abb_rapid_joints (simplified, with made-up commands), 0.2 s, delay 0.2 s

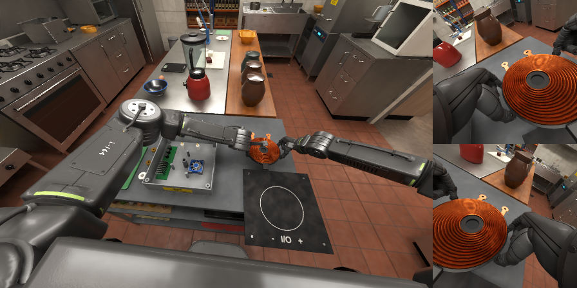R joints 78 62 -104 104 52 -36 69, 535 -237 88, -5 29 -96, 100 -2 -5, 32, tips 8 9 104, 11 70 105, 6 36 61, -8 34 55, -18 33 49. L joints 83 7 -111 87 43 -56 111, 533 -100 87, -4 -29 -96, -100 -5 6, 32, tips 7 -8 104, 11 -70 105, 5 -36 61, -9 -33 55, -18 -33 49. Torso joints 820. Base. Head 6 51. Camera 131 4 623, 62 6 -78, 10 -99 0
T_ROB_R: MoveAbsJ [77.8,61.6,-103.9,104.1,52.0,-35.8,69.1], v10, fine, tool0;
T_ROB_R: g_MoveTo 32.2;
T_ROB_R: Set_thumb [7.6,8.6,104.0];
T_ROB_R: Set_index [10.7,70.4,105.4];
T_ROB_R: Set_middle [5.5,36.3,60.9];
T_ROB_R: Set_ring [-8.2,33.6,54.5];
T_ROB_R: Set_little [-18.2,32.8,49.3];
T_ROB_L: MoveAbsJ [83.0,7.5,-111.0,87.1,43.5,-55.9,110.7], v10, fine, tool0;
T_ROB_L: g_MoveTo 32.3;
T_ROB_L: Set_thumb [7.5,-8.2,104.0];
T_ROB_L: Set_index [11.1,-70.1,104.9];
T_ROB_L: Set_middle [5.1,-36.3,61.0];
T_ROB_L: Set_ring [-8.6,-33.4,54.8];
T_ROB_L: Set_little [-17.7,-32.5,48.9];
Set_torso [819.8];
Set_base [0.0,0.0,0.0];
Set_head [5.7,51.5];

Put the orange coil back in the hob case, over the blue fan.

T_ROB_R: MoveAbsJ [78.1,54.6,-101.0,111.6,45.4,-47.4,82.2], v300, fine, tool0;
T_ROB_R: g_MoveTo 30.5;
T_ROB_R: Set_thumb [12.7,9.9,104.3];
T_ROB_R: Set_index [12.5,68.8,105.6];
T_ROB_R: Set_middle [5.5,36.3,60.8];
T_ROB_R: Set_ring [-8.5,33.6,55.3];
T_ROB_R: Set_little [-18.1,32.8,49.3];
T_ROB_L: MoveAbsJ [87.8,21.5,-112.8,102.3,42.9,-55.0,111.3], v400, fine, tool0;
T_ROB_L: g_MoveTo 30.6;
T_ROB_L: Set_thumb [13.0,-9.0,104.4];
T_ROB_L: Set_index [13.1,-68.0,105.1];
T_ROB_L: Set_middle [5.0,-36.2,61.6];
T_ROB_L: Set_ring [-8.7,-33.5,54.7];
T_ROB_L: Set_little [-17.4,-32.5,48.8];
Set_torso [818.4];
